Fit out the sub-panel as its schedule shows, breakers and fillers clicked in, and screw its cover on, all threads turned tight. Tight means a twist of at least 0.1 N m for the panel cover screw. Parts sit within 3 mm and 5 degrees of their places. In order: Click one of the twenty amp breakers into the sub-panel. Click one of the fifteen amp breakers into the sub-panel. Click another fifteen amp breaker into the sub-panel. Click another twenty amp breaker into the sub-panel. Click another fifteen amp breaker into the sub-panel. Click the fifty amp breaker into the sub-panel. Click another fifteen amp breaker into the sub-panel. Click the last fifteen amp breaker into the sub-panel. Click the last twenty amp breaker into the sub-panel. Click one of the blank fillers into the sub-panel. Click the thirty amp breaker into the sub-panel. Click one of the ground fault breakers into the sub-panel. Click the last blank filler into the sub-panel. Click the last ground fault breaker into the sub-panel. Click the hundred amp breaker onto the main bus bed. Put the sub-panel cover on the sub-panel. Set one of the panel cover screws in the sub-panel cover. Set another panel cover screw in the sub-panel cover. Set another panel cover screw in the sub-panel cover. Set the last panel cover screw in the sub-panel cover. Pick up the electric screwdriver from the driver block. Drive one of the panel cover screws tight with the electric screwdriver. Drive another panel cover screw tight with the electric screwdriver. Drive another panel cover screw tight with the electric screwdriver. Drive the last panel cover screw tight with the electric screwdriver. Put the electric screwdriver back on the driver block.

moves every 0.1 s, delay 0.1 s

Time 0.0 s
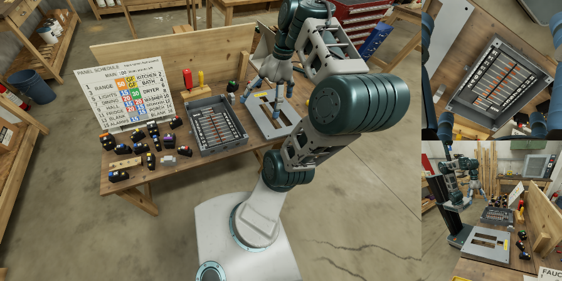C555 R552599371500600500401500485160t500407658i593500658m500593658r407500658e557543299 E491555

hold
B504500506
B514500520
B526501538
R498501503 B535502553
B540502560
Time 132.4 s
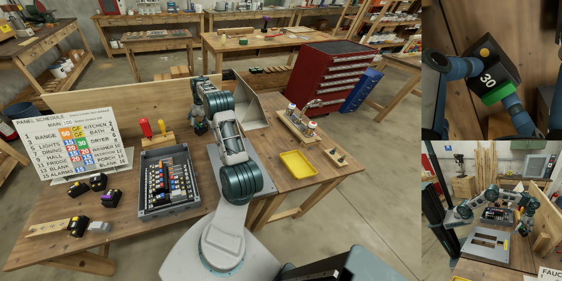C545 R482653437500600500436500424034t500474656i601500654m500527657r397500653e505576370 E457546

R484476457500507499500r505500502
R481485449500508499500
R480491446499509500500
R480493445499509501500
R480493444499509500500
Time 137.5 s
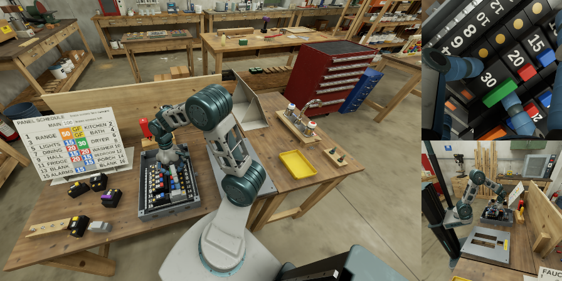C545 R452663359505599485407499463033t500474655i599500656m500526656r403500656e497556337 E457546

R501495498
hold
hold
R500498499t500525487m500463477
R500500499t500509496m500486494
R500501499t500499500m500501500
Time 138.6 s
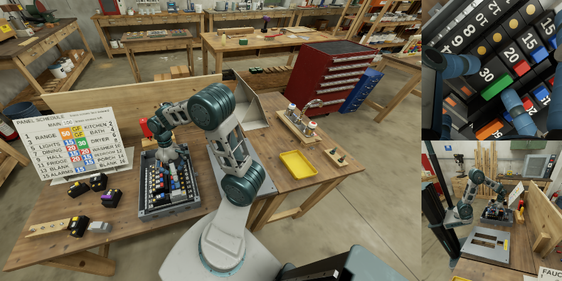C545 R453657358506599485407500463045t500468656i600500655m500532656r401500655e500554335 E457546

R477476497499516499500r486500490
R463491494497527499500i506500495r489500492
R453500494496533499500i506500495r492500494
R452501493496535500500i505500495r495500496
R452501492497535501500i505500495e476508508
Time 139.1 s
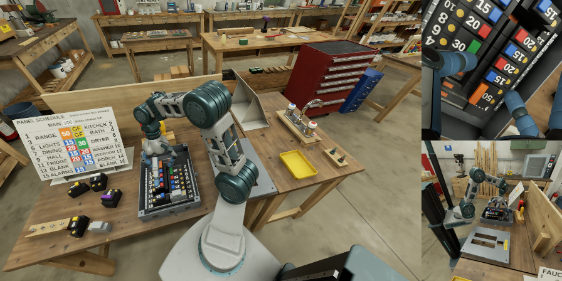C545 R439647356501598481400500496053t500464657i619500643m500536657r379500641e495553336 E457546

R453501492497535502500m500499500r499500499
R453502492497535502500t500504499i501500499m500493498
R452502493497536502500t500499500i501500499m500499500r499500499
R452502492498535503500t500505499i499500501m500491498r501500501
R453501492498535503500t500499501i501500499m500503501r499500499
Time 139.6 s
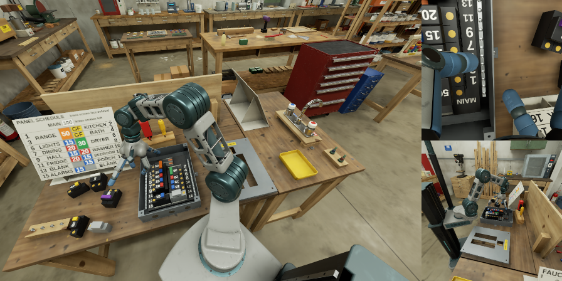C545 R416647352488597479414500551049t500465657i623500639m500533657r377500639e481556338 E457546

R453501492498535503500
R452501492499535503500r499500499
R452501492499535504500
R453501492500535504500
R453501492500535504500
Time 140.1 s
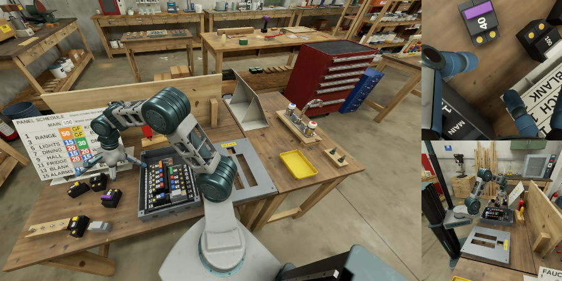C545 R388648348472595490467501595051t500465658i624500638m500535657r376500638e469557334 E457546

R452501491501535504500e470509483
R452501491501535504500
R452501491502535504500
R451502491502536503500
R451502491502535503500
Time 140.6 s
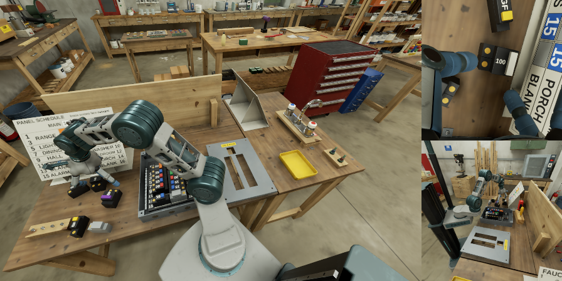C545 R363649344466594510530501595052t500465658i624500638m500535657r376500638e451562325 E457546

R454504492503534503500
R458509493503530503500
R471517494503521502500
R486522497502511501500
R497515500502505500500
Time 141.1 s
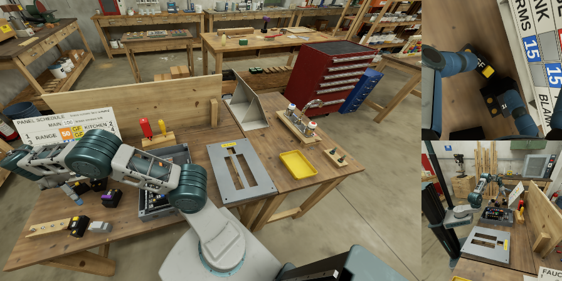C545 R341653341474592529575501566052t500465658i624500638m500535657r376500638e426575312 E457546

R499506501
hold
hold
hold
R500512501
